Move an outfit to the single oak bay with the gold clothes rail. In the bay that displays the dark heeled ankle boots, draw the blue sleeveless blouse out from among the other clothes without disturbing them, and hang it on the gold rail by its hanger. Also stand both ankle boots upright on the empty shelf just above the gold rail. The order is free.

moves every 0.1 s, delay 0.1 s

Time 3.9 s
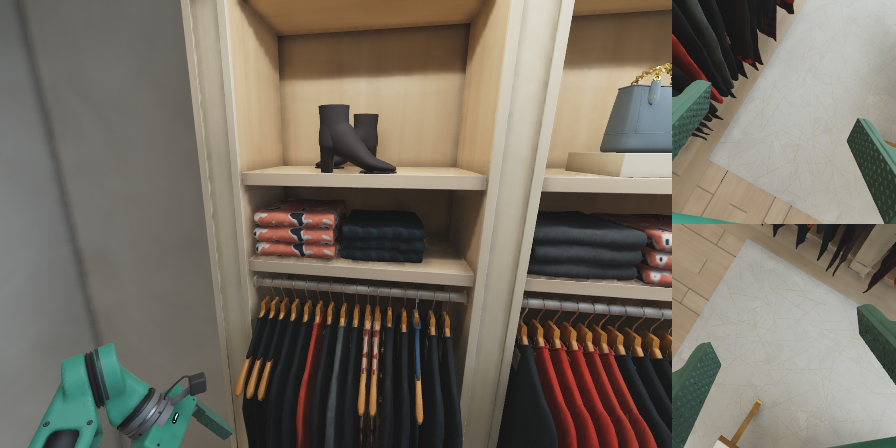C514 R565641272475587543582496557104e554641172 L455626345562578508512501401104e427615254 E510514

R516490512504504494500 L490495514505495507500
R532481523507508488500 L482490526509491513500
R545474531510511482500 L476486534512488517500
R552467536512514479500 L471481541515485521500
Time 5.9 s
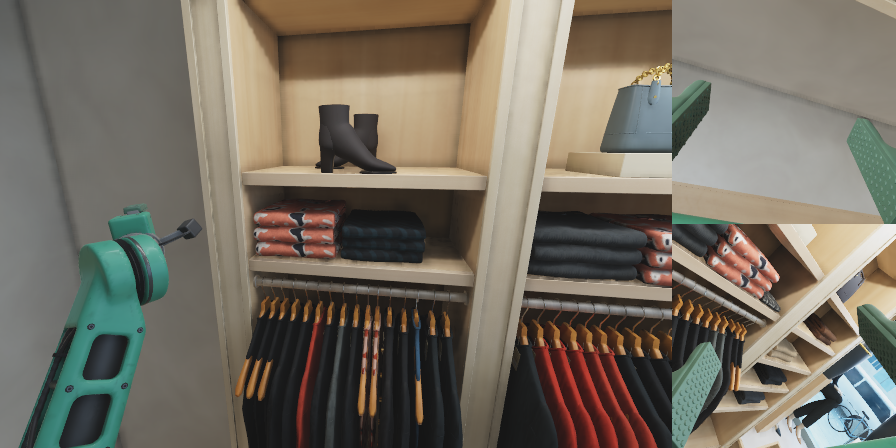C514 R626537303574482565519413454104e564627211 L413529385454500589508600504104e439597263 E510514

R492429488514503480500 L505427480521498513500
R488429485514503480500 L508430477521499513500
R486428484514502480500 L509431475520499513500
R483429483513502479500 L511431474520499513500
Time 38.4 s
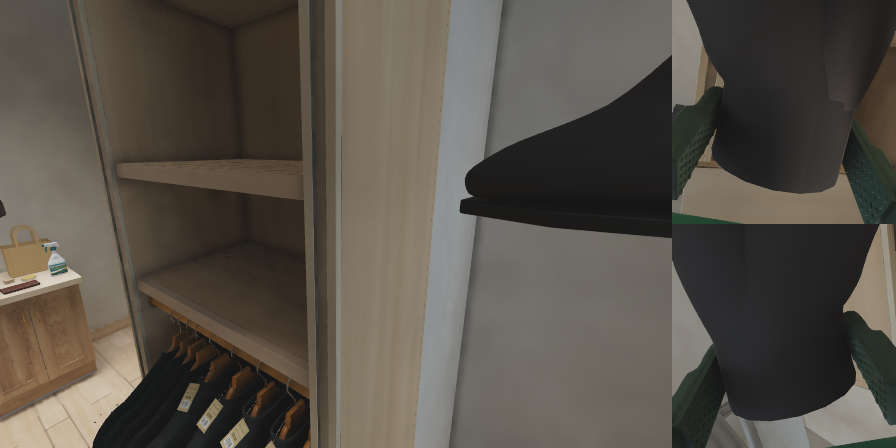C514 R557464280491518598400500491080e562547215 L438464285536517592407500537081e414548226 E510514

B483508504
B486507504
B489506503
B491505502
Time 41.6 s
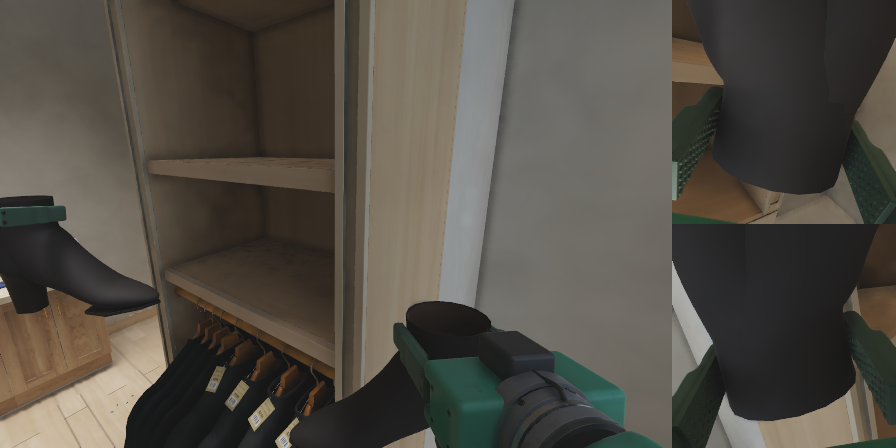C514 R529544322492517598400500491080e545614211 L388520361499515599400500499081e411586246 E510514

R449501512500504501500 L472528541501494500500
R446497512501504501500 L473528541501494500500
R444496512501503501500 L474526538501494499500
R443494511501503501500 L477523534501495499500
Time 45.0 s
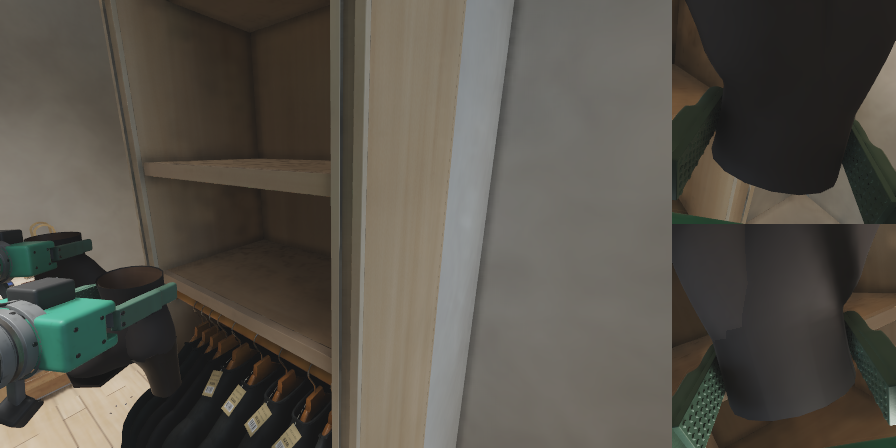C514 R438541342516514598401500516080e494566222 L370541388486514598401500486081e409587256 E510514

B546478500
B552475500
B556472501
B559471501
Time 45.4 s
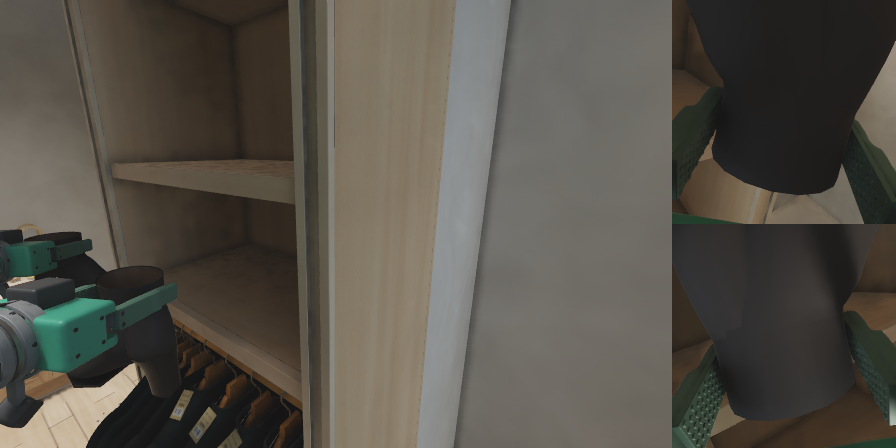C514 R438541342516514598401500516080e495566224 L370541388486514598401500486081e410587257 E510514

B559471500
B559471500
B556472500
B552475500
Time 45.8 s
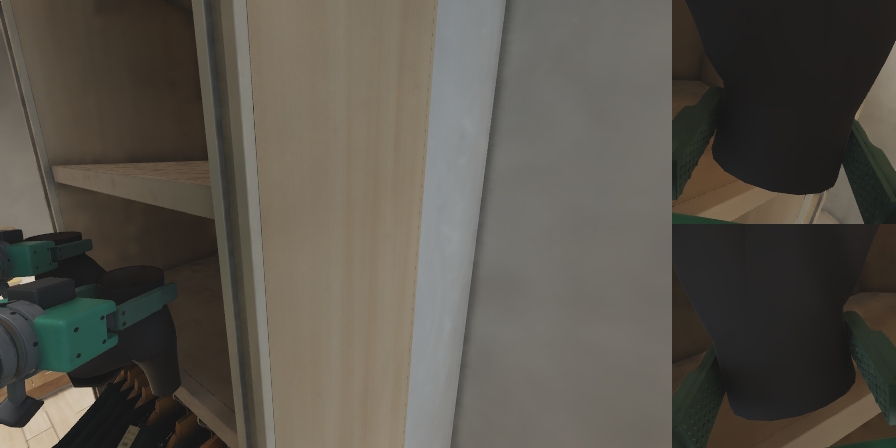C514 R438541342516514598401500516080e493566221 L370541388486514598401500485081e408587255 E510514

B545478500
B537482501
B529486501
B520490500
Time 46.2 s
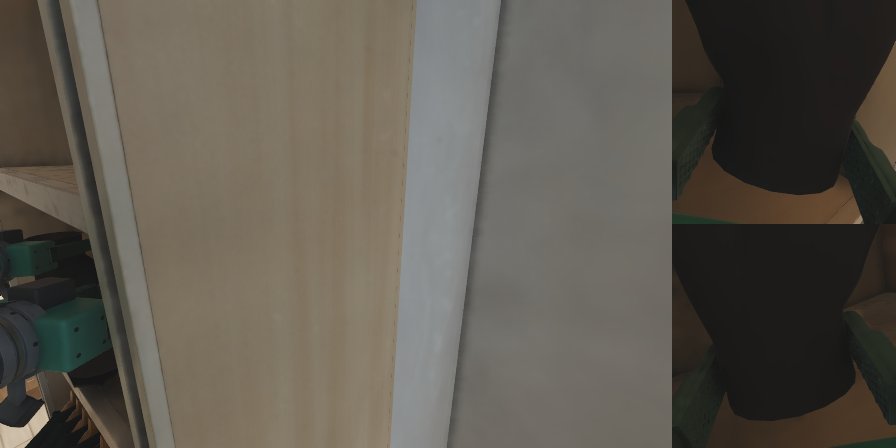C514 R438541343516514598401500516080e494566222 L370541388486514598401500485081e409587256 E510514

B509495500
hold
hold
hold
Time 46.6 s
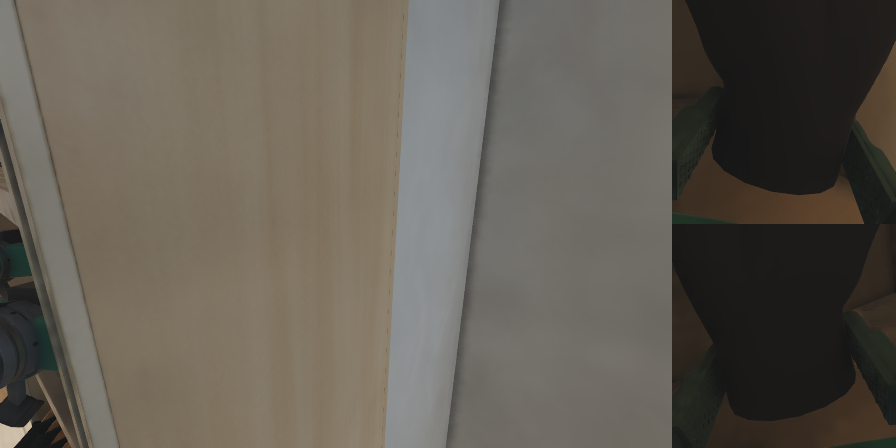C514 R438541342516514598401500516080e493566221 L370541388486514598401500485081e408587255 E510514

hold
R500501500 L500500500
R500503500500500501500 L500503500500500499500
R500507500499500501500 L500507500499500499500
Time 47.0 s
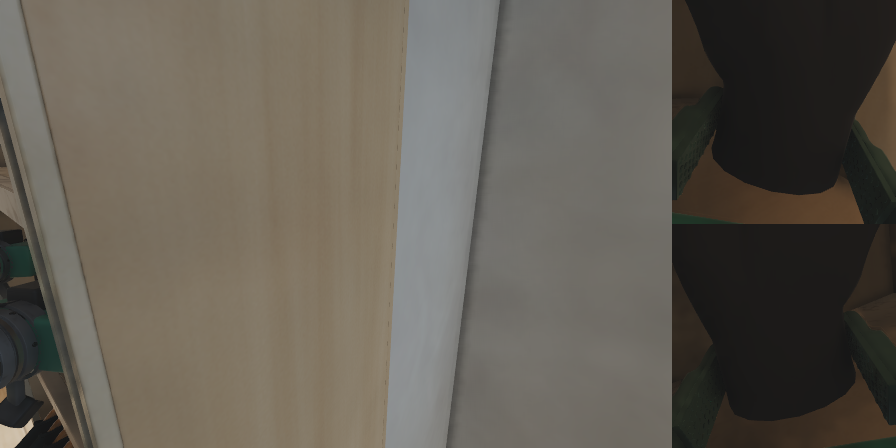C514 R438542342516514598401500516080e493567221 L370542388486514598401500486081e408588254 E510514

R500509500498500501500 L500509500498500499500
R500511501 L500509500
R499510501499500501500 L500509500499500500500
R500507500 L500508501
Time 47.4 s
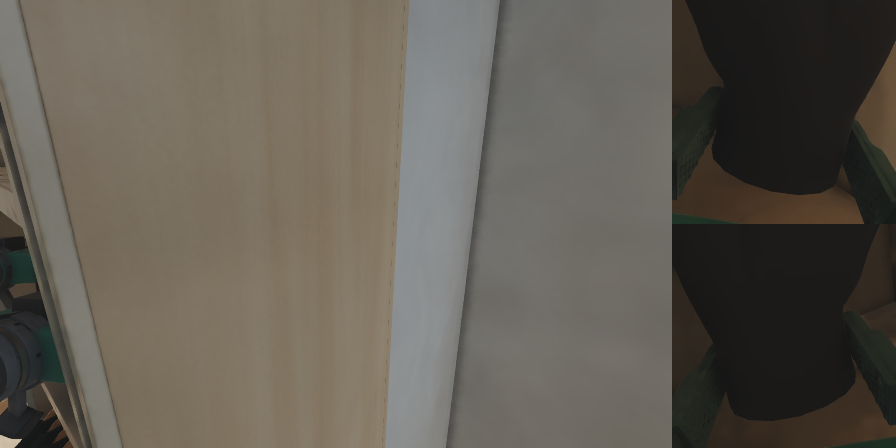C514 R438546342515517597401500516080e493569221 L370546388486517598401500485081e409589254 E510514

R500505500 L500505501
R500503500 L500502500
R500502501500500500524 L499501500500500500522
hold
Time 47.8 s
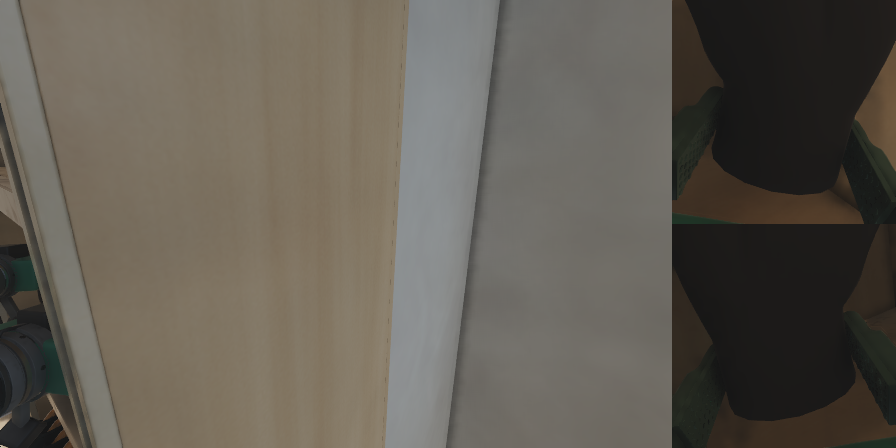C514 R438549342515517597401500516080e493571221 L370548388486517597401500486081e409591254 E510514

hold
R499499500
hold
hold
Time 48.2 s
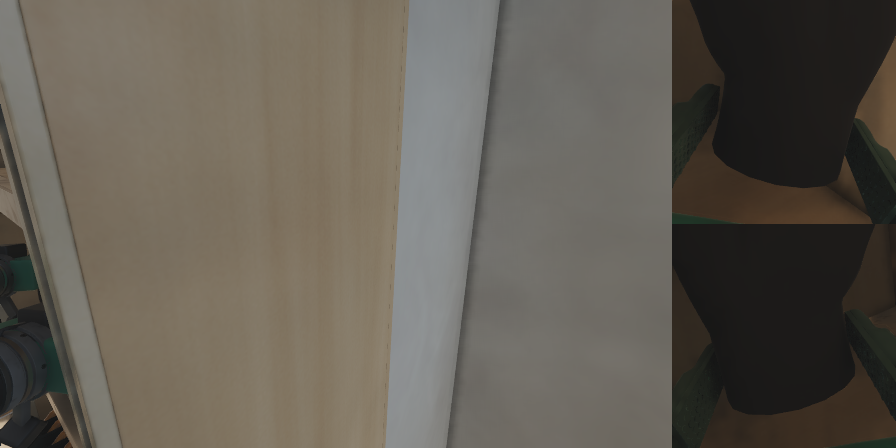C514 R438548342515517597401500515094e493571221 L370548388486517598401500486099e409591253 E510514

hold
hold
L500501500
hold
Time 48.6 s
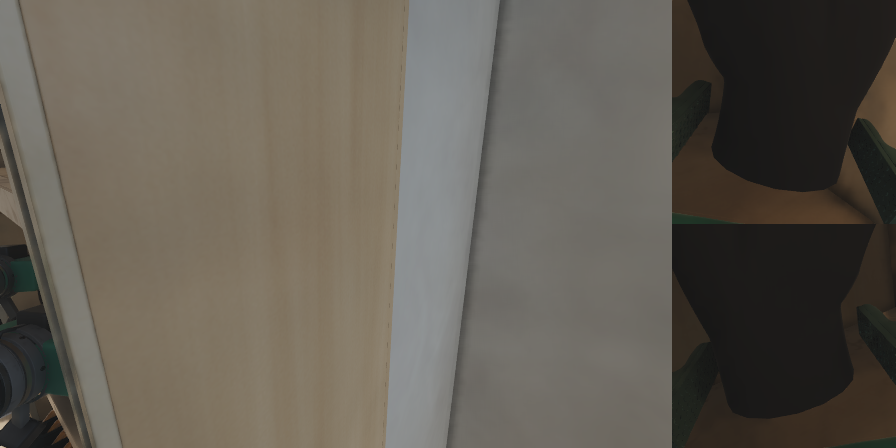C514 R438549342515517597401500515104e493571221 L370548388486517597401500485103e409591253 E510514

hold
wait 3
R500500499 L500501499
hold
hold
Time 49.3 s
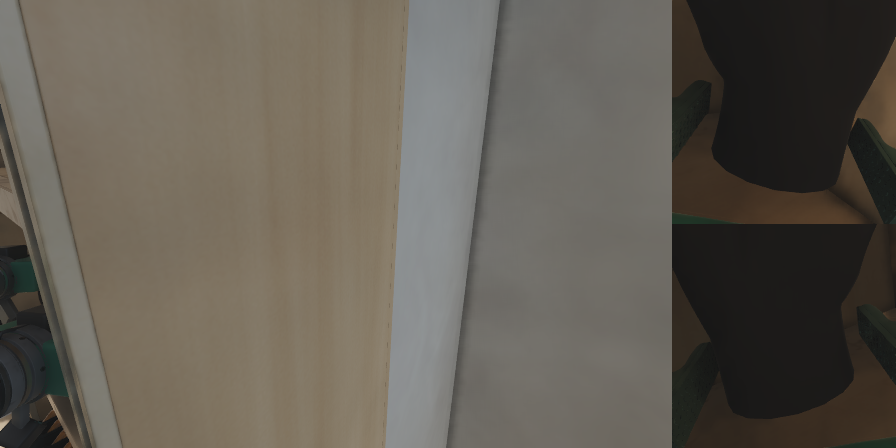C514 R438549342515517597401500515104e493571221 L370549387486517597401500485103e409591253 E510514

hold
R499499493 L501499493
R497497483 L502498484
R494495467 L504495469
R493493456 L506493457
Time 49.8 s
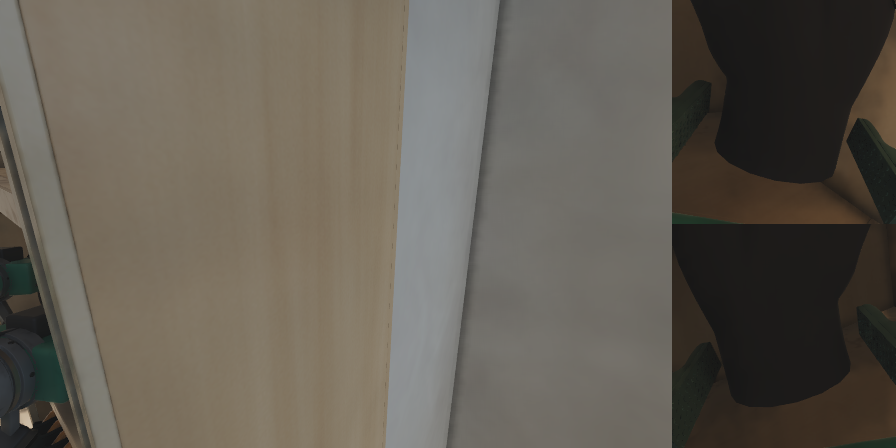C514 R437548339515517597401500515104e493573219 L370548385486517597401500485103e409593252 E510514

R490495449500497500500 L505494449
R487498450501494500500 L501498447499501500500
R484504454502491500500 L494503448497503499500
R480508458502487500500 L487508449496504499500
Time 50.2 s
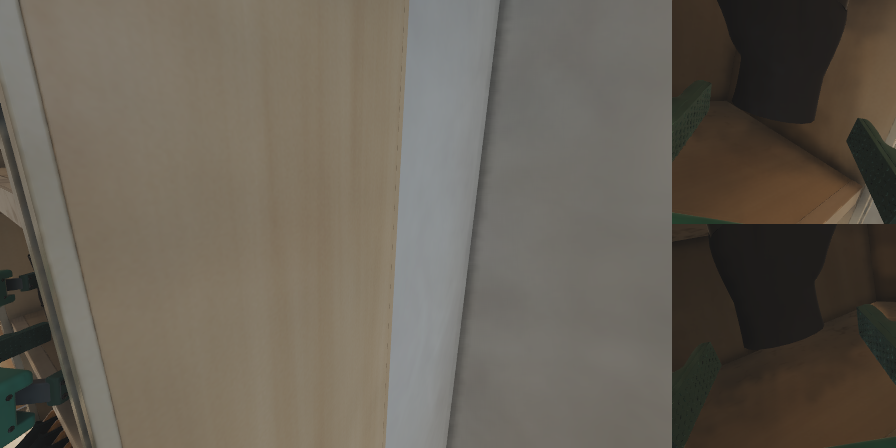C514 R433546320511517598401500511104e492585211 L372546366486517597401500486103e409602243 E510514

R478512460502484500500 L481514451496504500500
R477514461503481500500 L477519452495505500500
R479517462503481500500 L475522453494505500500
R483518463502482500500 L475523455494505499500
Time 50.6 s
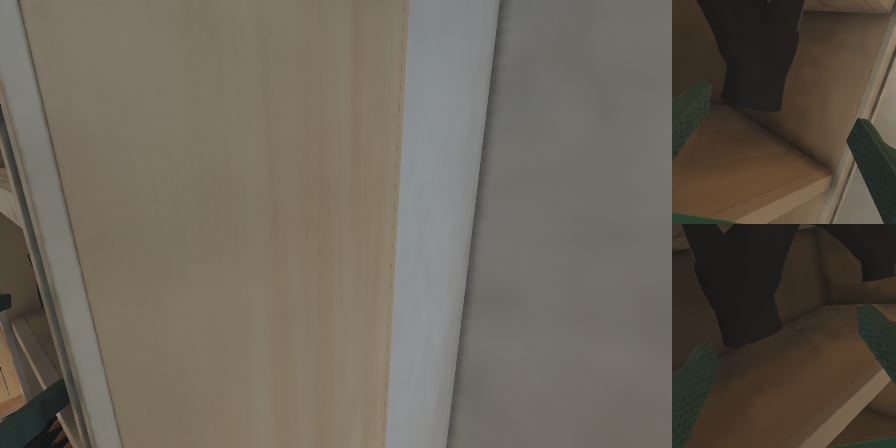C514 R424551302486513598401500486104e497603200 L364552343492524597400499492103e404609230 E510514

R490520464501484500500 L479525456494506499500
R496523466500486500500 L484527458493506500500
R505526467498489499500 L492528461492505500500
R513528469496491498500 L498531463491505500500
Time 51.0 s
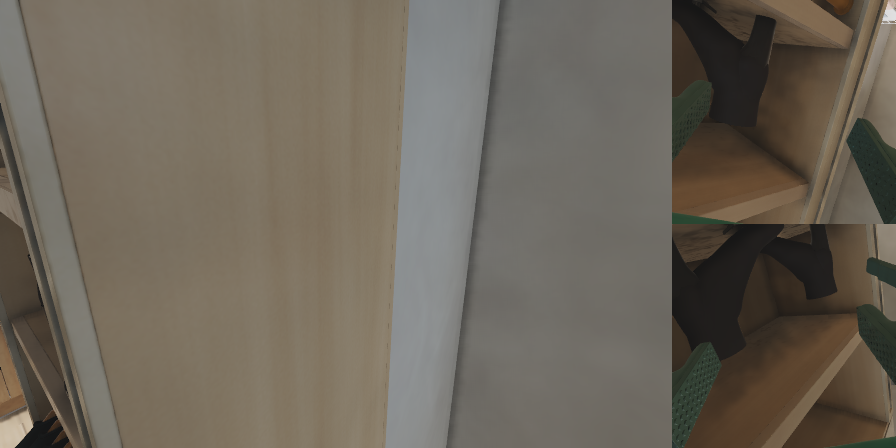C514 R420560288466512593406500466104e505615193 L356562326499532595400499499103e401614221 E510514

R524532470495493497500 L505534465490505500500
R531535471494495497500 L512536467489506501500
R537537472493497496500 L519538470489506501500
R539537473492498496500 L524540472488505501500
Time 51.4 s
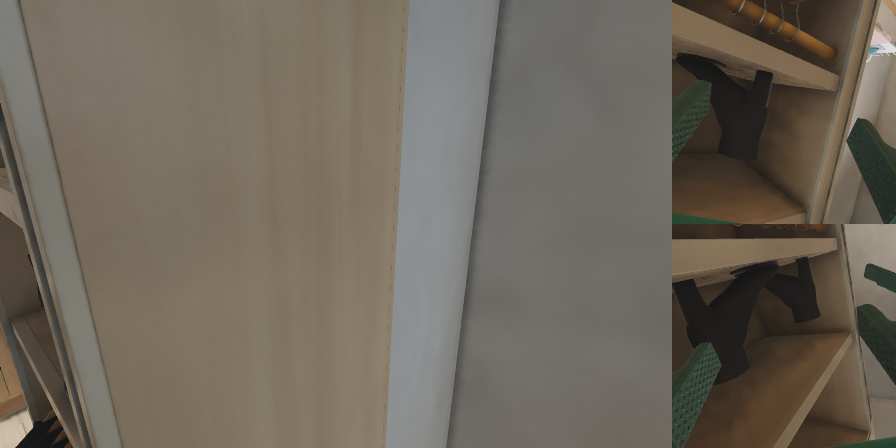C514 R428571277458519589410500457104e515624187 L358574314504542590400499505103e403617215 E510514

R540536475492499496500 L530542474487505501500
R541537475492499496500 L534543475486506501500
R543536477491500496500 L537544476486506501500
R545535479491501496500 L537544476486505501500
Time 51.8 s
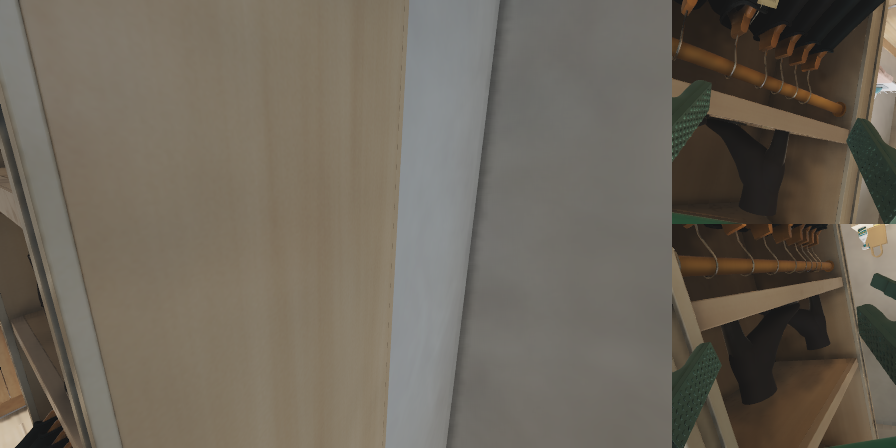C514 R443585266457530585411500455104e530632179 L369590303509557582401498513103e412623208 E510514

R547532484490502496500 L537542477487505501500e526513483
R549530487490503496500 L534539479488505501500e523512484
R551526493490505497500 L526529485491504501500
R554524497489506497500 L517519490494503500500
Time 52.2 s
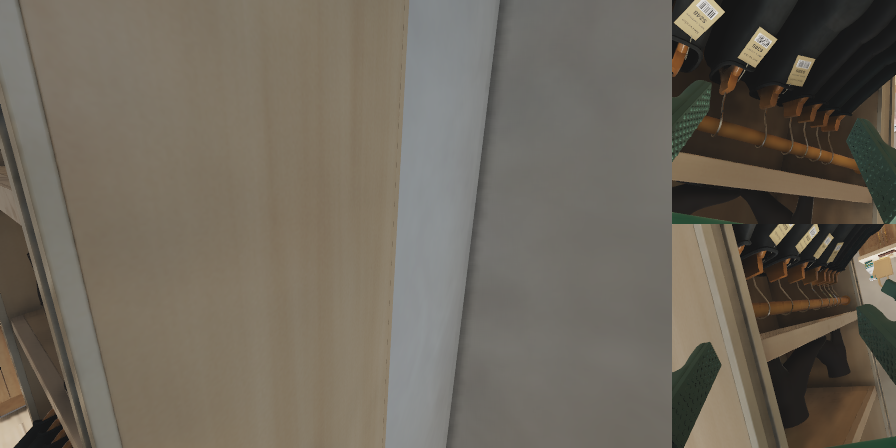C514 R464598257460543581410499456104e549636169 L384607293513571569402499520103e424628200 E510514

R556522501489508497500 L508509495
R559520505488509497500 L503503498498501500500
R560518507488510498500
R561516509488510498500
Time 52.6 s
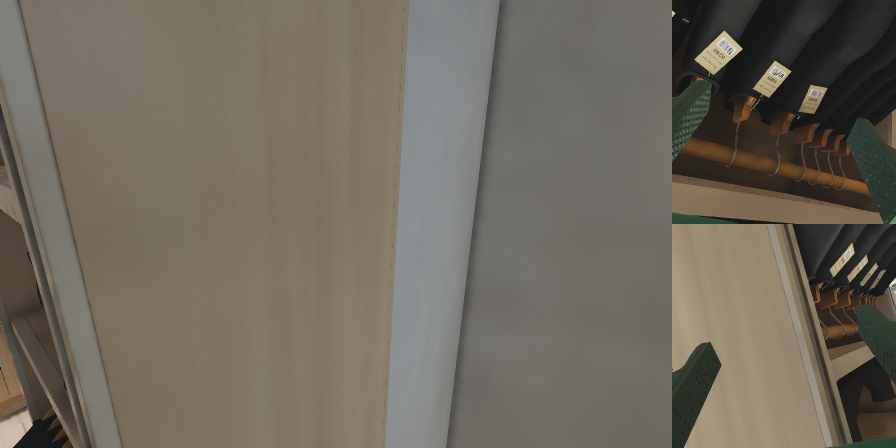C514 R483605257468555577407496464104e556635163 L388610291515574566402500522103e425628198 E510514

R560516509488510497500
R561515509488511497500
R560514509488511497500
R560515509488511498500
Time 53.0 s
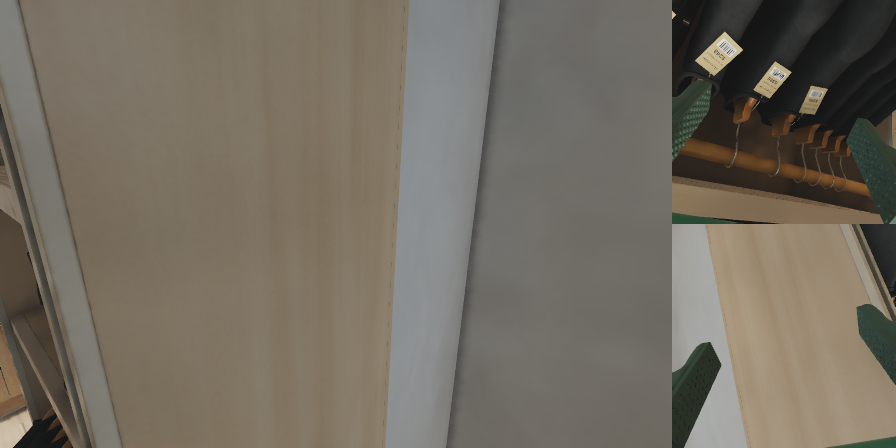C514 R507611260479568571403493478104e558633157 L388610291515574565402500522103e425628199 E510514

R560515509489510498500
R561515508489510497500
R561514508488511497500
R560514508488511497500
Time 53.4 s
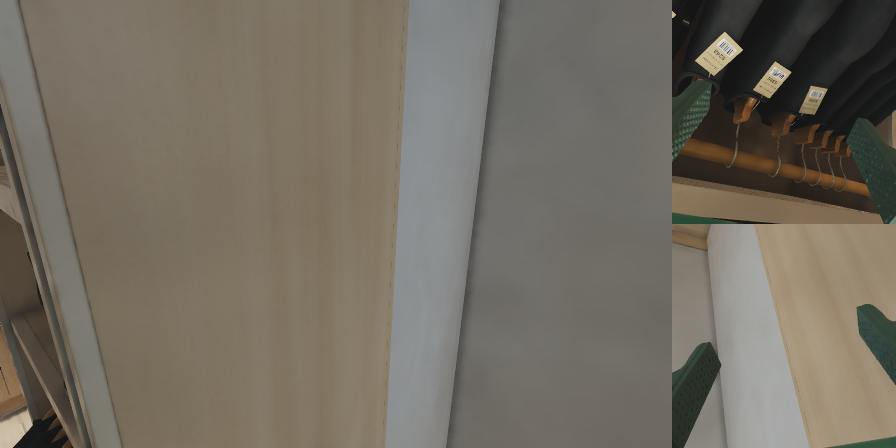C514 R535618264492580560400494494104e553629157 L388610291515574565402500522103e425628199 E510514

R559513507489510498500
R559513507489510498500e496492520
R557512507489510497500e499493525
R553511507490510497500e502494526
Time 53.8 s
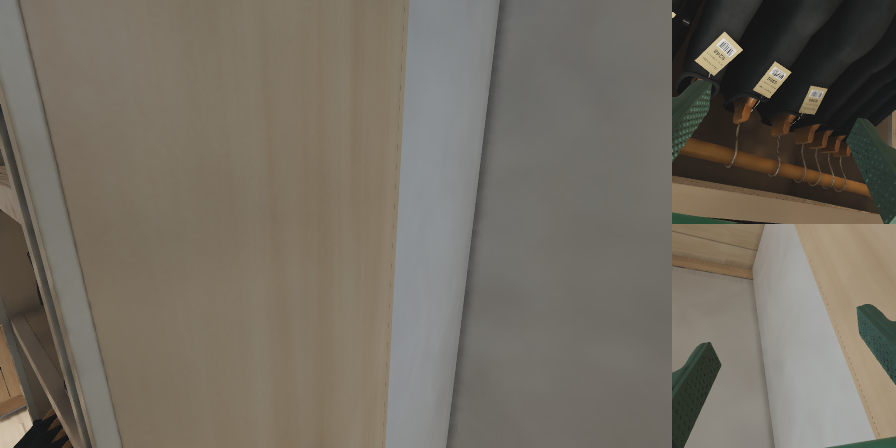C514 R555623266499588548400496507104e551626162 L388611291515574565402500522103e425628199 E510514

R541510505492507498500e503494519 L500501500e499504502
R526506503495505499500 Le498505503
R512503501
hold
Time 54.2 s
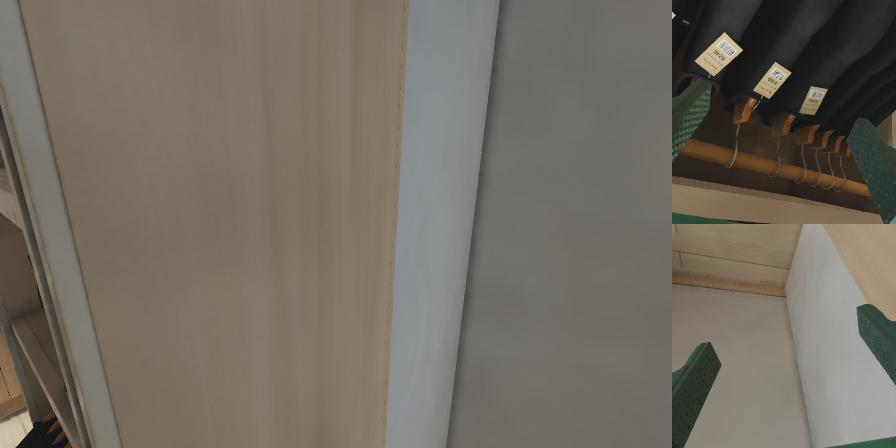C514 R573628268506593537402499517104e552624170 L388612291515574565402500522103e425629199 E510514

R500500500500500499500
hold
hold
hold
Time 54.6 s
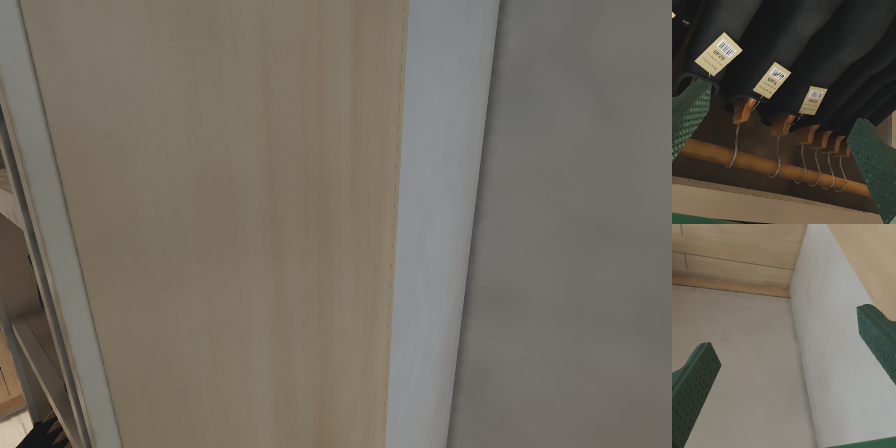C514 R573628268507593537402500518104e552625170 L388612291515574565402500522103e425630199 E510514

hold
B499498500
B499493499
R501500500 B499487498
B499482498
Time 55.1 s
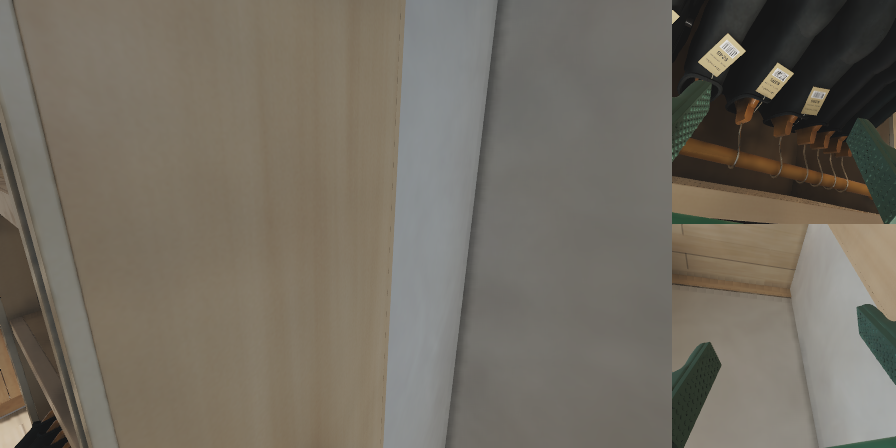C514 R573628268507593537402500518104e552625170 L388612291515574565402500522103e425629199 E510514

B499477497
B499473496
B499468495
B498463495
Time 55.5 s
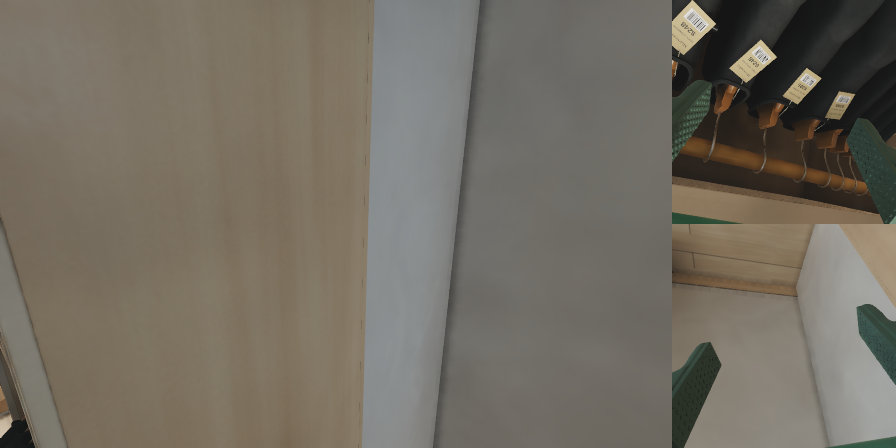C514 R573628268507593537402500518104e552625170 L388612291515574565402500522103e425629199 E510514

B497458495
B497454494
B498451493
B497447493
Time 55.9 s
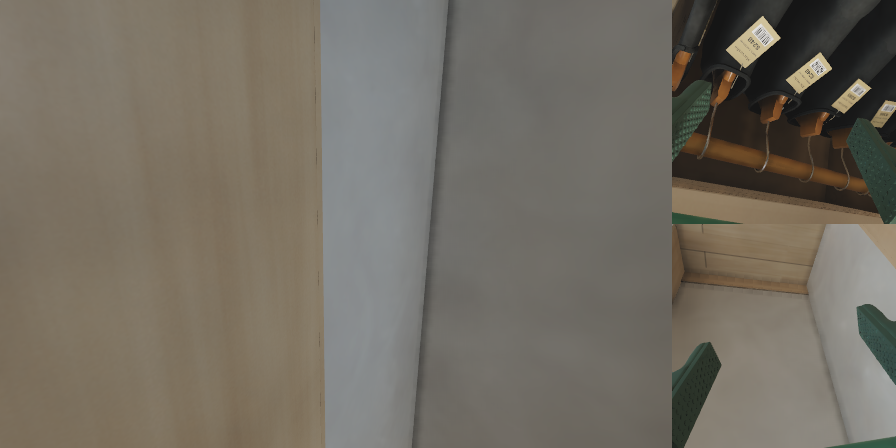C514 R573628268507593537402500518104e552625170 L388612291515574565402500522103e425629199 E510514

B497443493
B497440492
B496437491
B496434491
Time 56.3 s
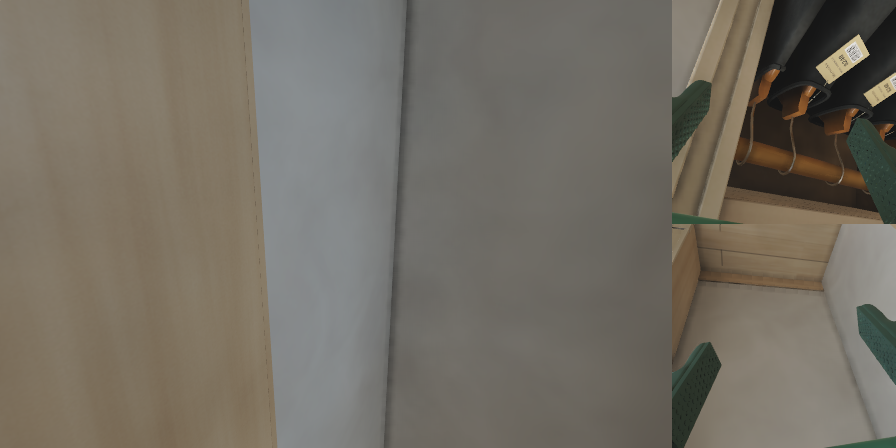C514 R573628268507593537402500518104e549625171 L388612291515574565402500522103e422630199 E510514

B496432491
B496431491
B496429490
B496427490
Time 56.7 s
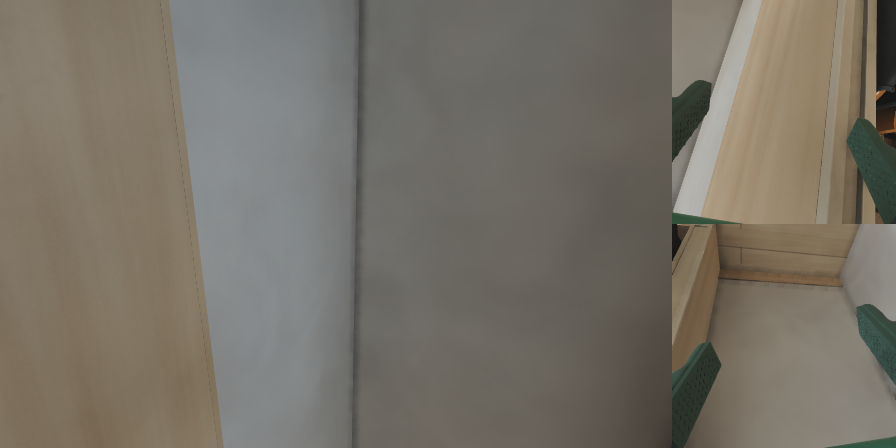C514 R573628268507593537402500518104e548625171 L388612291515574565402500522103e421629200 E510514

B496426490
B495425490
B495425490
B496425490
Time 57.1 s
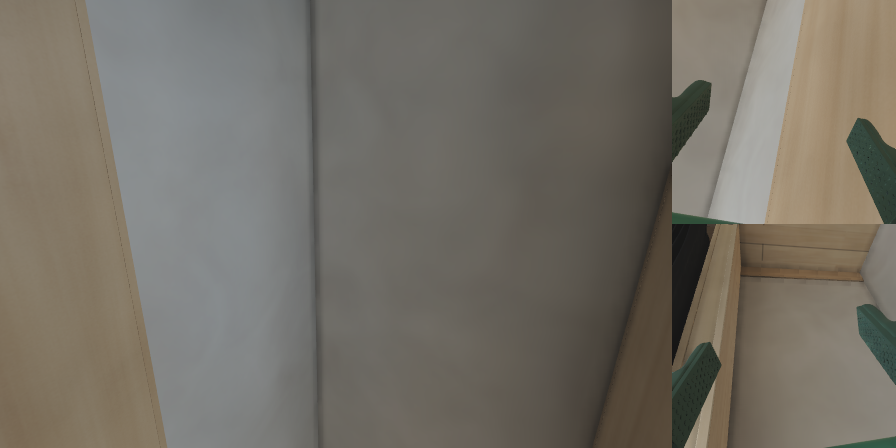C514 R573628268507593537402500518104e552625170 L388612291515574565402500522103e425629199 E510514

B496426490
B496427490
B496428490
B496429490
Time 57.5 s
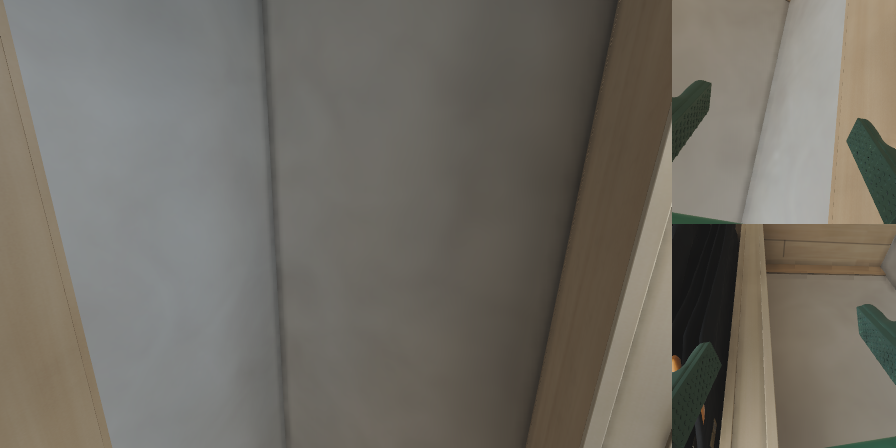C514 R573628268507593537402500518104e548625171 L388612291515574565402500522103e421629200 E510514

B496431491
B496433491
B496436492
B496439492
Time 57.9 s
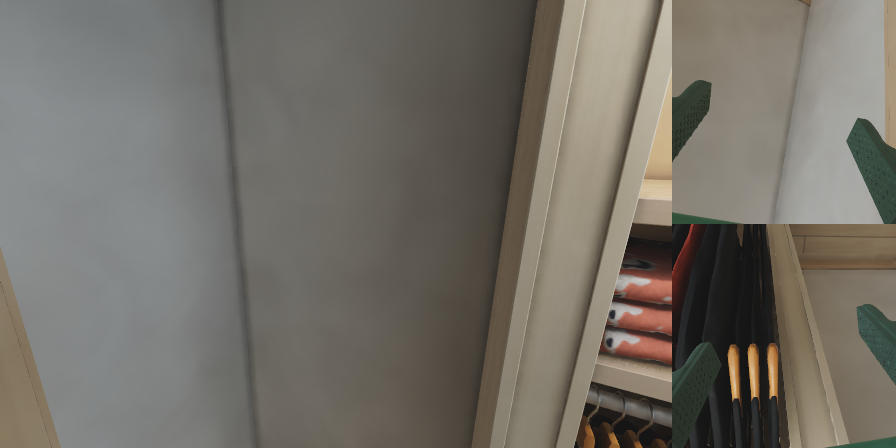C514 R573628268507593537402500518104e549625171 L388612291515574565402500522103e422629199 E510514

B497442492
B497445492
B497449493
B497453494
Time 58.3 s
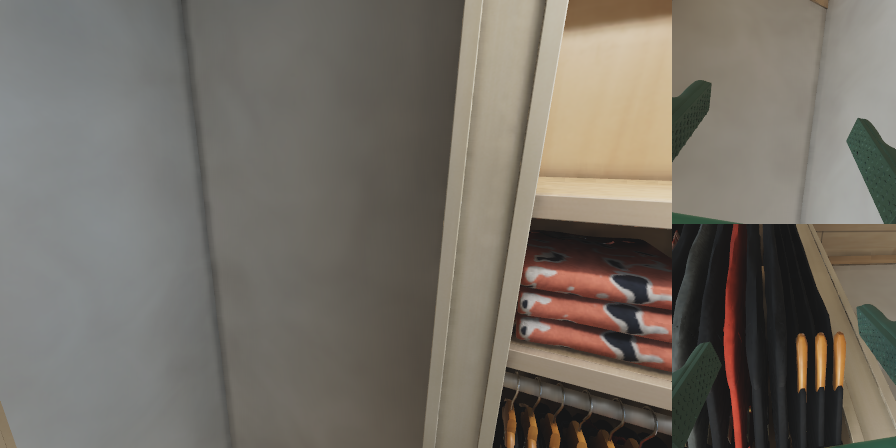C514 R573628268507593537402500518104e550625171 L388612291515574565402500522103e422630199 E510514

B498457494
B498461495
B498466495
B498471496
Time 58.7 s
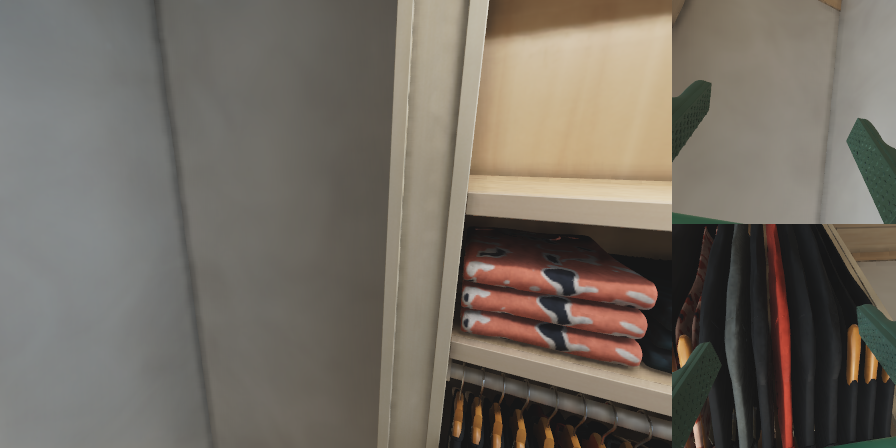C514 R573628268507593537402500518104e550625171 L388612291515574565402500522103e423630199 E510514

B499476497
B499480498
B499485498
B500490498
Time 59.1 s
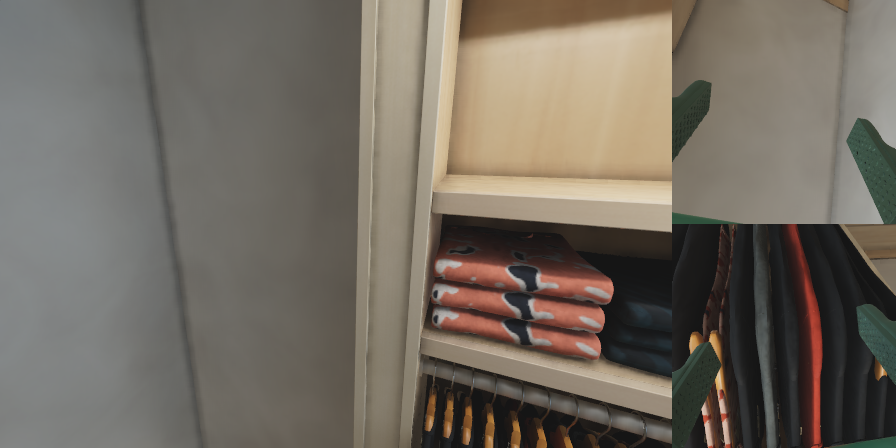C514 R573628268507593537402500518104e551625170 L388612291515574565402500522103e424630199 E510514

hold
B500498500
B499495500
B499489499
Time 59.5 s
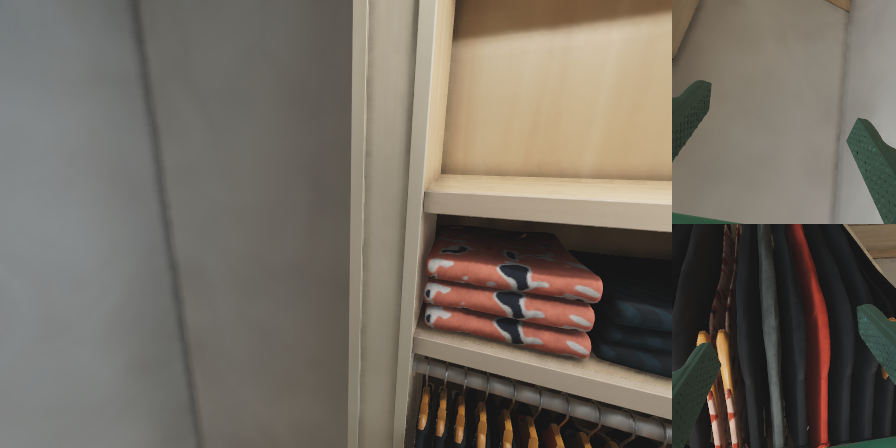C514 R573628268507593537402500518104e552625170 L388612291515574565402500522103e425630199 E510514

B499483497
B499478497
B499473496
B498468496
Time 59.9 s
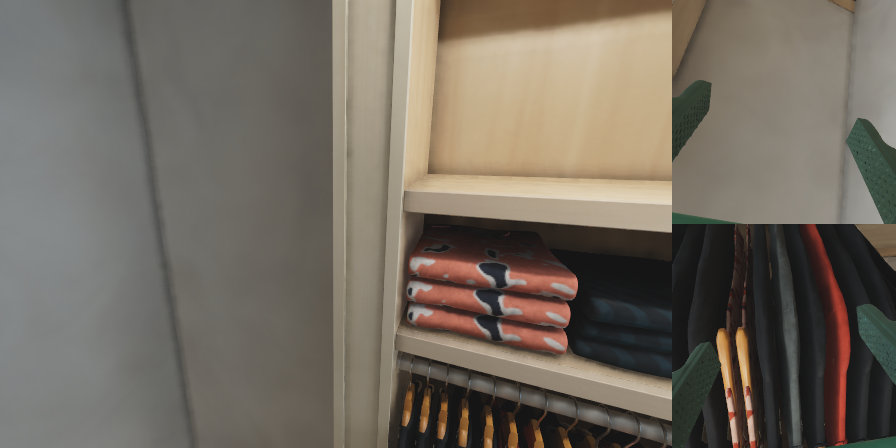C514 R573628268507593537402500518104e551625170 L388612291515574565402500522103e424629199 E510514

B498464495
B498460494
B498456494
B497452493
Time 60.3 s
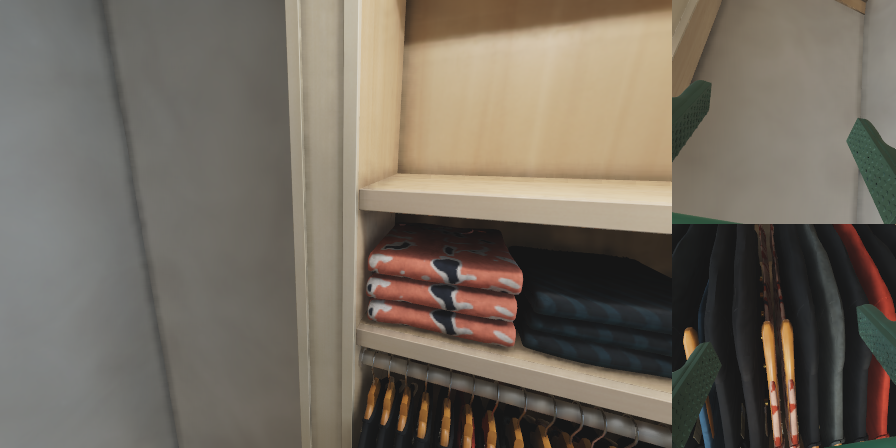C514 R573628268507593537402500518104e552625170 L388612291515574565402500522103e425629199 E510514

B497448493
B497443492
B497441492
B496438491
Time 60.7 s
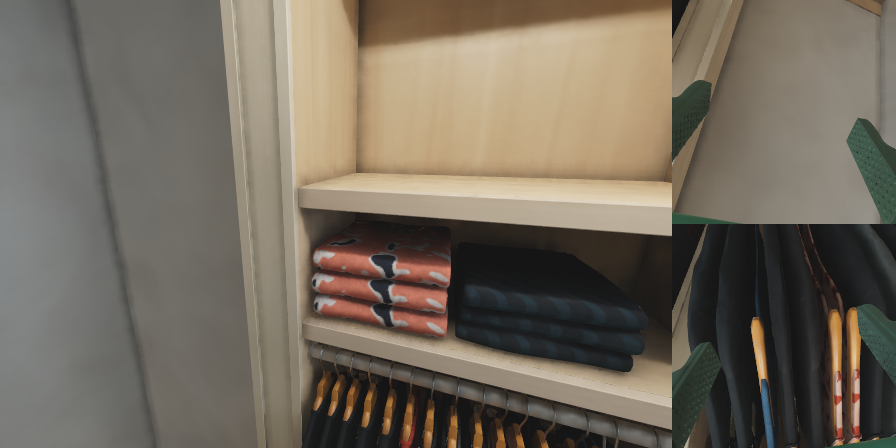C514 R573628268507593537402500518104e549625171 L388612291515574565402500522103e422629199 E510514

B496435491
B496433490
B496431490
B496429490
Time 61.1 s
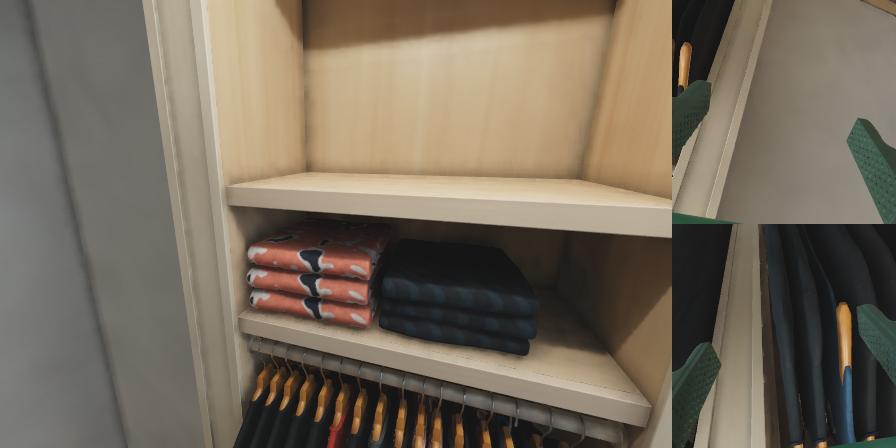C514 R573628268507593537402500518104e549625171 L388612291515574565402500522103e421629199 E510514

B496427490
B496426490
B496426490
B495425489
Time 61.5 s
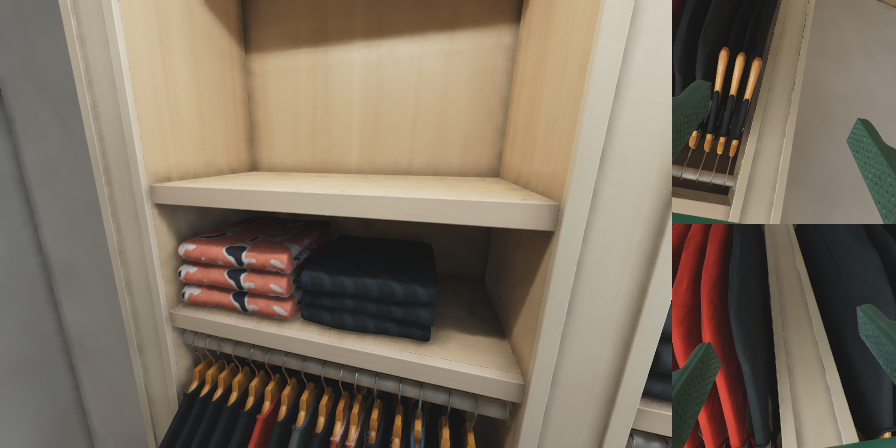C514 R573628268507593537402500518104e552625170 L388612291515574565402500522103e425629199 E510514

B495425489
B496425489
B496426490
B496428490
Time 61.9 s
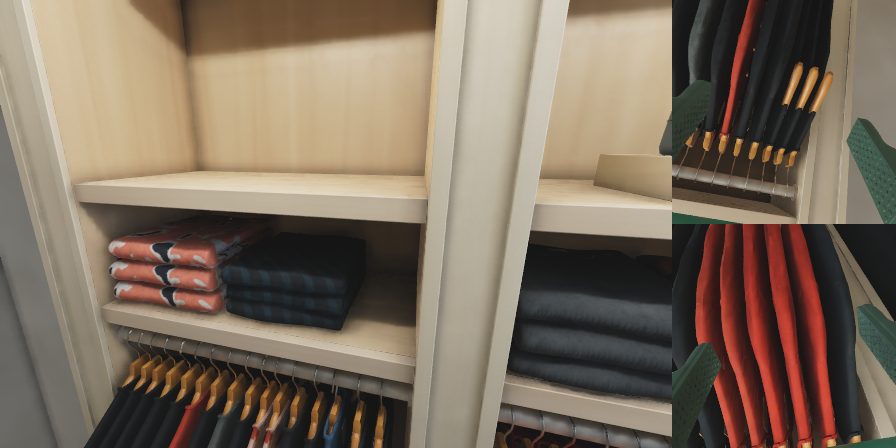C514 R573628268507593537402500518104e552625170 L388612291515574565402500522103e425630199 E510514

B496429490
B496431490
B496432491
B496434491
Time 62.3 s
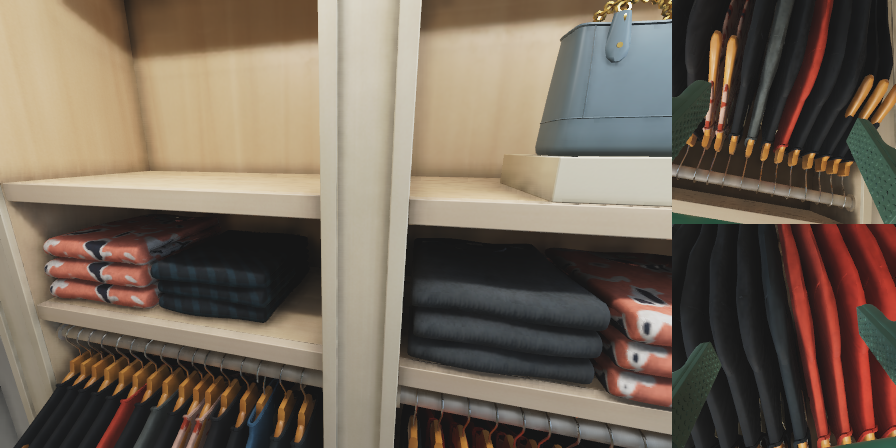C514 R573628268507593537402500518104e552625170 L388612291515574565402500522103e425629199 E510514

B496438491
B496441491
B497444492
B497448493
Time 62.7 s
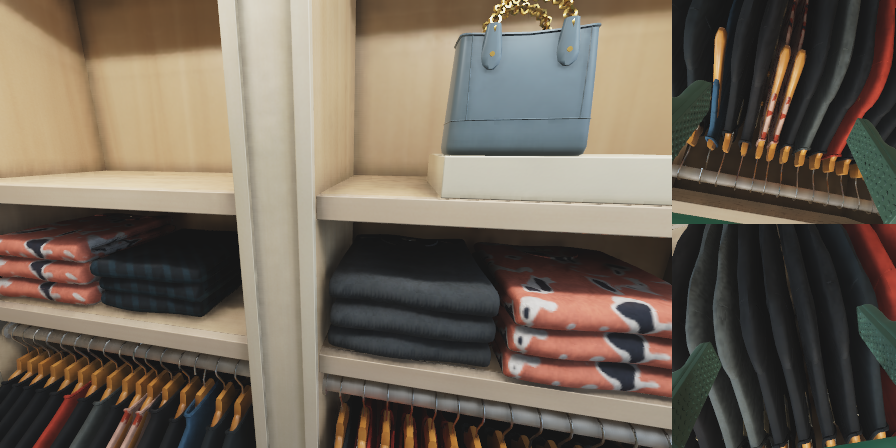C514 R573628268507593537402500518104e549625171 L388612291515574565402500522103e422629199 E510514

B497451493
B498455494
B498459494
B498464495
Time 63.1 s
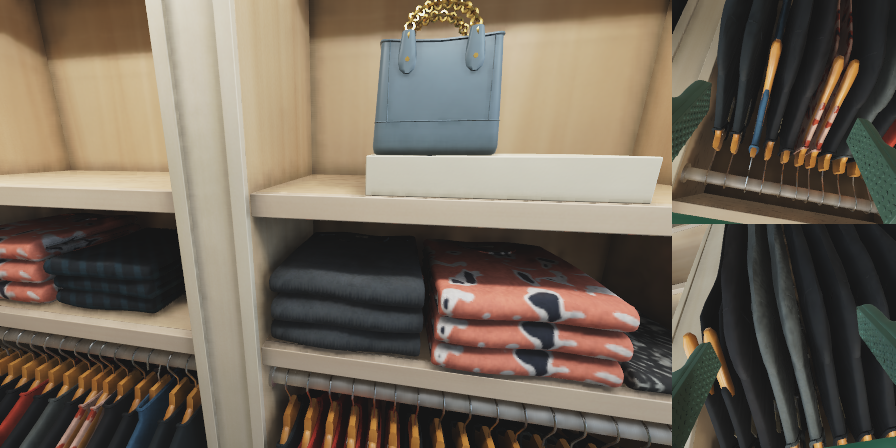C514 R573628268507593537402500518104e550625171 L388612291515574565402500522103e423630199 E510514

B498469496
B499473496
B499478497
B499483498
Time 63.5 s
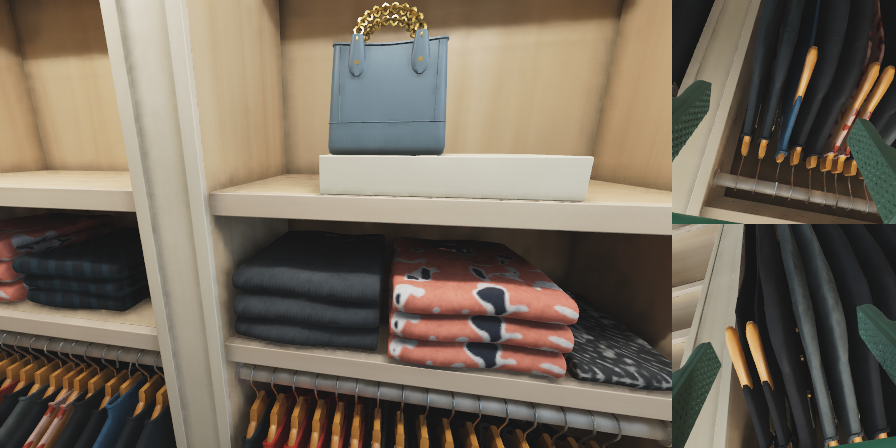C514 R573628268507593537402500518104e552625170 L388612291515574565402500522103e425630199 E510514

B499488498
B500493499
hold
hold
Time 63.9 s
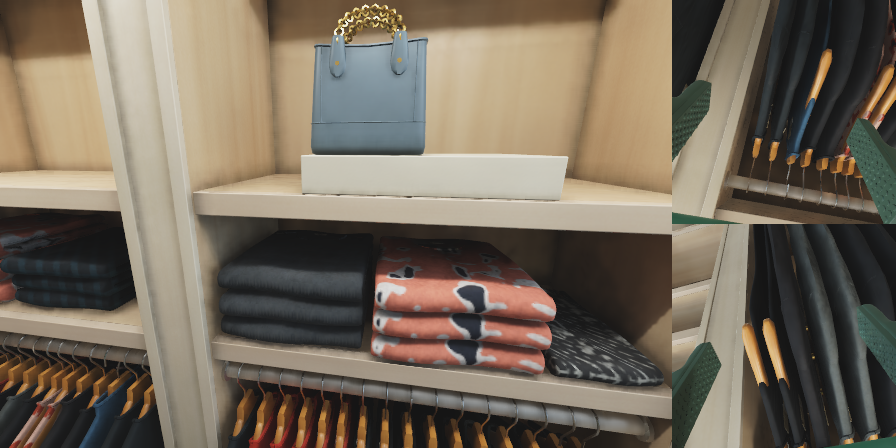C514 R573628268507593537402500518104e552625170 L388612291515574565402500522103e425630199 E510514

hold
hold
hold
R500504500e500504500 L500504500e500504500
R500511500e500511500 L500511500e500511500
